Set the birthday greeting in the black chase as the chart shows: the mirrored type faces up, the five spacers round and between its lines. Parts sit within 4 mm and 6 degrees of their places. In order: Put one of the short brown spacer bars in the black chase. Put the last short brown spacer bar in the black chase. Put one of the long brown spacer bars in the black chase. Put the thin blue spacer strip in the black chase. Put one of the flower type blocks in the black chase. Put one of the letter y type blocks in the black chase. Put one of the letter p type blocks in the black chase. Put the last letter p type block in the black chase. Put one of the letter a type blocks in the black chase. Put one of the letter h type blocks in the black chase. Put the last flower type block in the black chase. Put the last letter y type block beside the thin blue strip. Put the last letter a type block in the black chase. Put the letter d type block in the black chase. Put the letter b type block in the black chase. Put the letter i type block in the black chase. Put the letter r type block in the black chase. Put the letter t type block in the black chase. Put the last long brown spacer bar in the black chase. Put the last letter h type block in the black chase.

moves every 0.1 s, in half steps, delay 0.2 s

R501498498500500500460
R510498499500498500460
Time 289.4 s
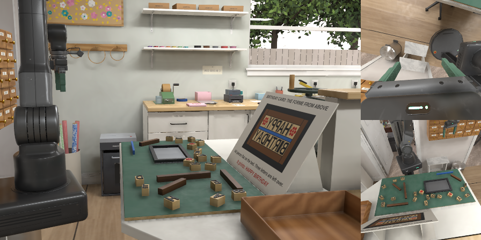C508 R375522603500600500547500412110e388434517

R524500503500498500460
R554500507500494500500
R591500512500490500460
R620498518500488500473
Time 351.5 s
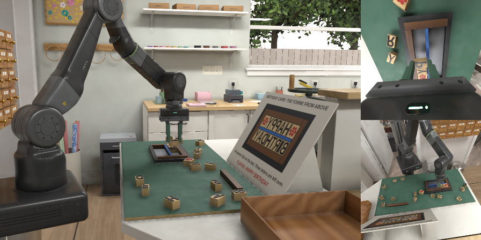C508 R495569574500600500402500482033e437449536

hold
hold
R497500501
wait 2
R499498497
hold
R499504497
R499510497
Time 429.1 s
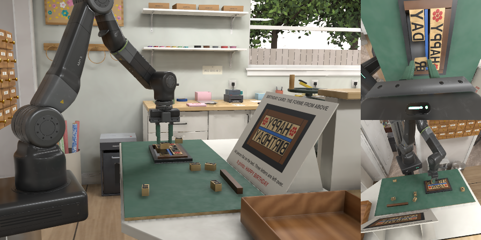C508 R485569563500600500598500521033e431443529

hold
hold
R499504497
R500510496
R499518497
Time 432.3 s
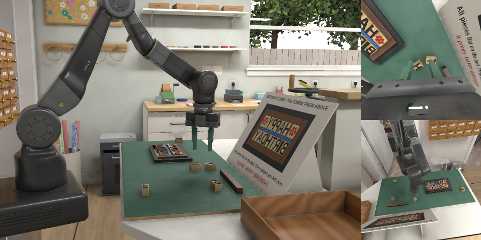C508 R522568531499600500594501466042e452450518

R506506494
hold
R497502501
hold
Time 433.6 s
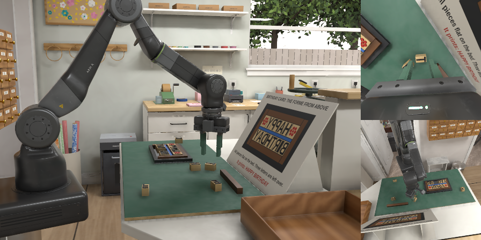C508 R527570526500600500591500459042e456452516

R500526500
R500532500498502499500
R498530499
R497518501
R498508499501500498485
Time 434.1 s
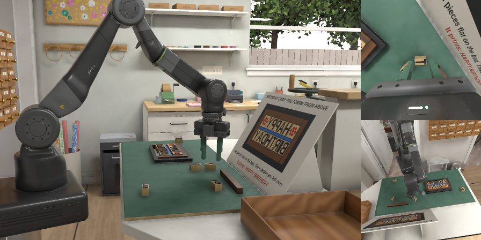C508 R527575526500600500591500458042e459454518

hold
hold
hold
hold
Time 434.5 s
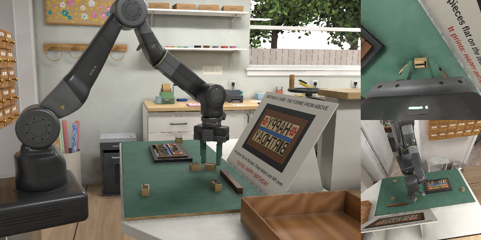C508 R527578526501600500591499458042e460455518

hold
R497500501500500500492
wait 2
R498480499
R497460501
R496446502500498500500
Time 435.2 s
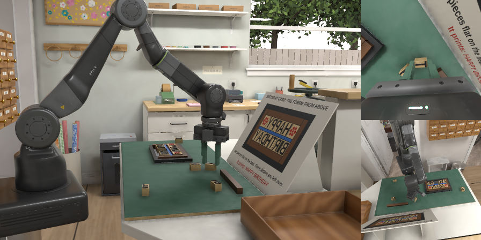C508 R527578526500600500591500458033e460455518

R491446507500496500500
R475458522500490500500
R455476543500482500500
R434490568500474500500
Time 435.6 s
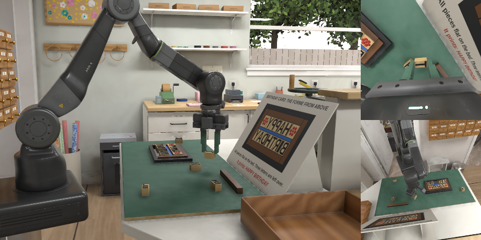C508 R525567528501600500592499460033e454451516

R416496582500466500500
R406498591500462500500
R406500591502462501500
R410506588501464503500
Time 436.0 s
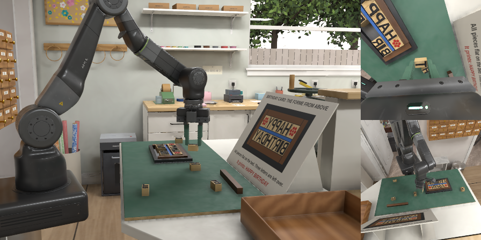C508 R510565543501600500598499481033e444446521

R416510582501466503500
R429514567502470501500
R444514551502476501500
R464510532502486501500
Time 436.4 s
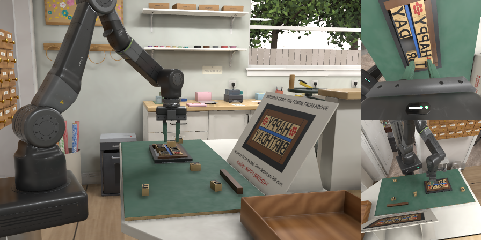C508 R489567564500600499599500511033e432444529

R481506516500494500500
hold
R498500499
hold
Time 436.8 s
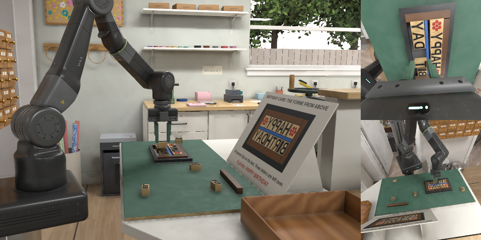C508 R484569569500600500598500518033e430444532

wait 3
R499500497
hold
hold
R499498497
hold
hold
R498504499
R499512497
R499518497
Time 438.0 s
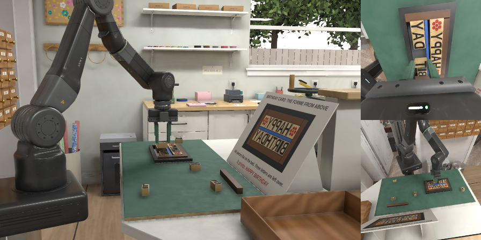C508 R484569568500600500598500518033e430444532

R499522497
R499522497
R499520495
R499514495
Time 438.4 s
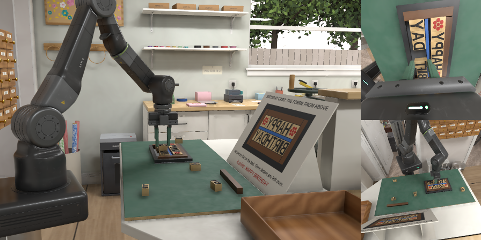C508 R484573568500600500598500518033e432446534

R500510496502498501510
R500506496500498500504
hold
hold
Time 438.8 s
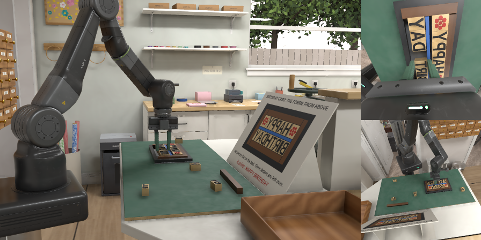C508 R484577568500600500598500519033e434447536

hold
hold
hold
hold
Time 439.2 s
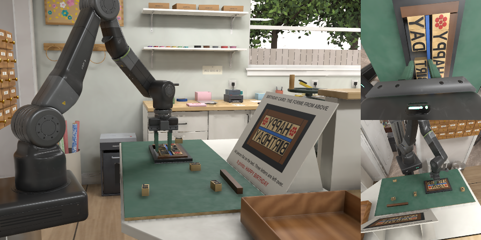C508 R484577567500600500598500519037e434447536

R498484499
R499468497
R506458485
R518456466500502500492
R538466441
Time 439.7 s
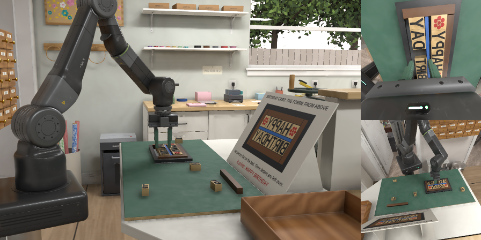C508 R485572566500600500598500519037e432445532

R553480415
R566492397
R571498389
R572500387
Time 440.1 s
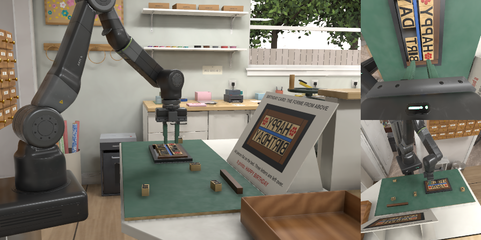C508 R494567552500600500598500518029e434443526

R572500387
R570500386500502500500
R570500386
R572500387
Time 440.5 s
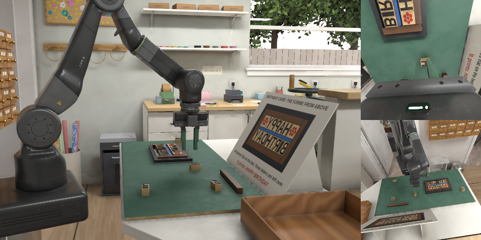C508 R511567527499600500598500518029e443444516

R572500387
R569504392
R564510401499502497500
R552514417
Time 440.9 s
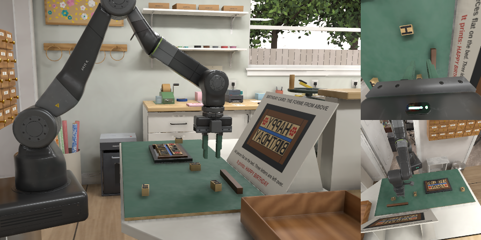C508 R527567503499600501599501517029e455449506

R539514435
R526510460
R514506480
R502502492498500499500
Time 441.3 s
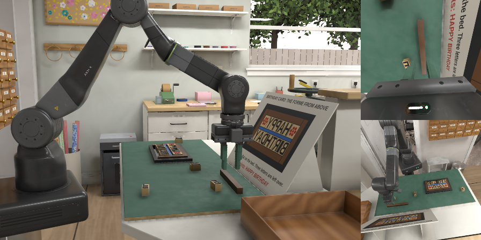C508 R538570486500600501599500516029e464455498

hold
hold
hold
hold
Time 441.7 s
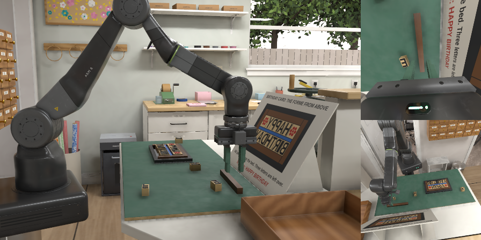C508 R540571484500600501599500516029e466457497

hold
R497498505
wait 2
R497498501
hold
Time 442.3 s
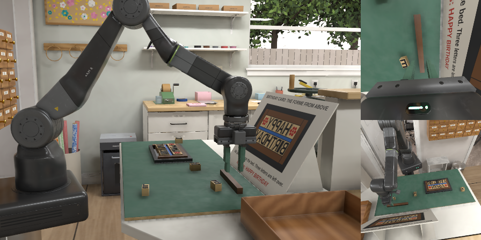C508 R540571484500600500599500516029e466457497

hold
R497500510
R496504519
R494506526
R494508529
R495508527
R494512522
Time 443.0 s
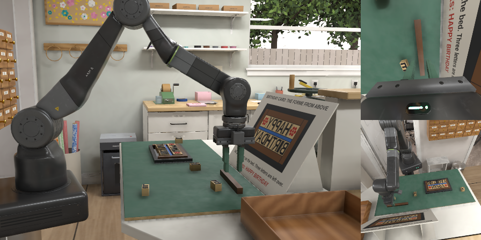C508 R539572488500600500599500516029e466457499

R496516511
R498522503
R497522501
R497518501
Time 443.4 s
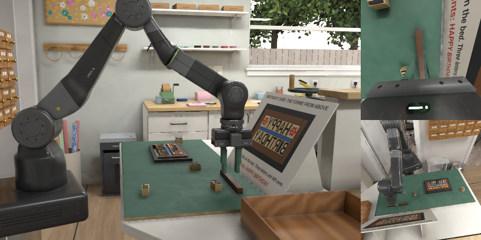C508 R539576492500600500599500516029e468458501

R497510501
R497506501500500500481
hold
hold
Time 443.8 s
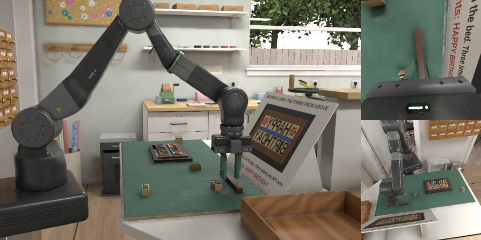C508 R538579493500600500599500516029e469460501

hold
hold
hold
R497498501498500499493
hold
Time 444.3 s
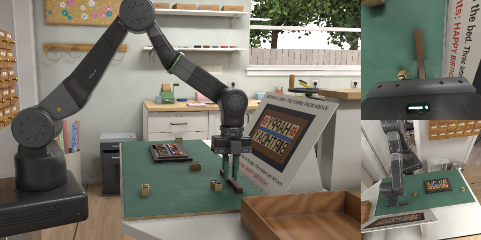C508 R538580493500600500599500516017e469460501

R497498501500500500500
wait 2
R500480500
R499460502
R496448502
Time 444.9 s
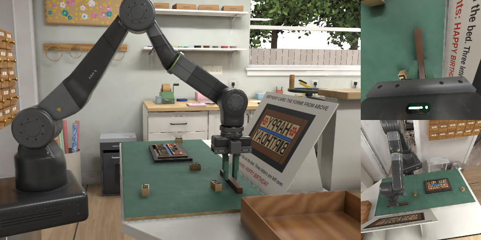C508 R538580493500600500599500516016e469460501

R490446508
R474458531
R454476557
R435488582
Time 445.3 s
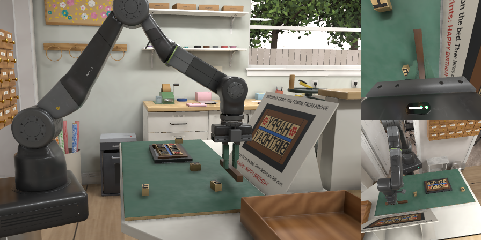C508 R538570493500600500599500516016e464455501

R418494602
R409498613500498500500
R408498615
R410498616
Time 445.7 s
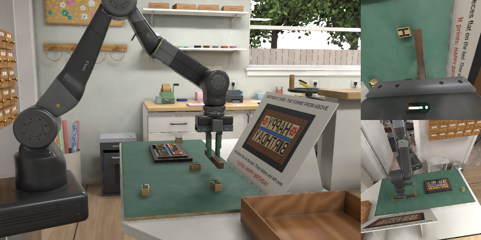C508 R522566514500600500599500516016e449447511

R409500618
R407500617502498501500
R408500615
R412504608
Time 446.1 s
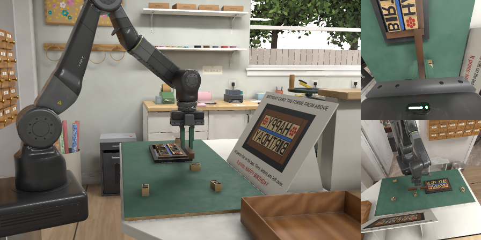C508 R504567536501600499599500517016e440443518

R420510603
R434512587
R447514566
R466512541
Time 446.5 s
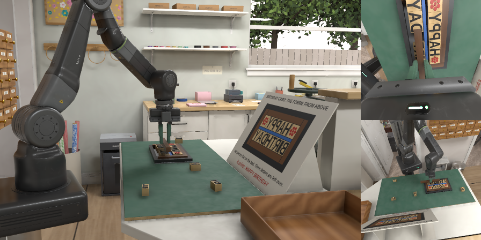C508 R483568563501600499598499518016e428443530

R482506522
hold
hold
R500500500500498500500
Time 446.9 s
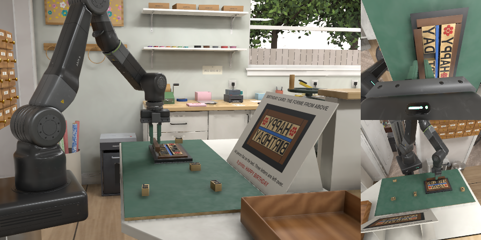C508 R476570571500600500598500518016e427443533

hold
hold
R499502497498500499500
R499506497496500500500
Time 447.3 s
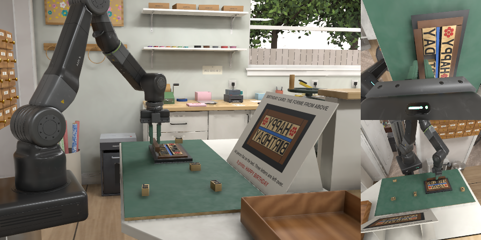C508 R476571571500600500598500519016e427444533

R499514497496500500500
R498518499496500500500
R498512503
R498502508
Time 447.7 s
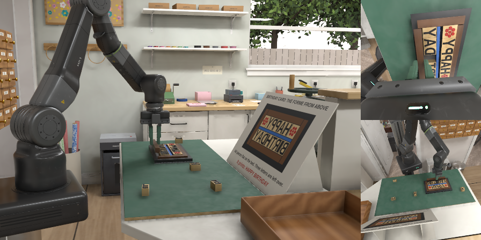C508 R476572571500600497598500519016e428445535

R500502504504500500500
R505504503509500501500
R507504504
R509502505
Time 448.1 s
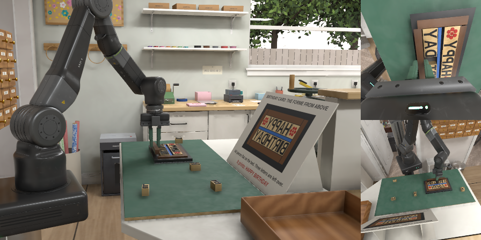C508 R476574572500600497598500519016e428446537

R509500505503500499500
R509500505
R505506503
R502510504
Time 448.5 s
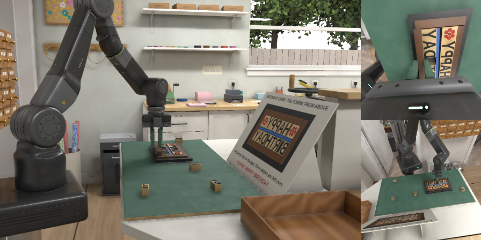C508 R478575572500600499598501519016e430446537

R498512503
R496512502
R493510503
R493508503500500500510
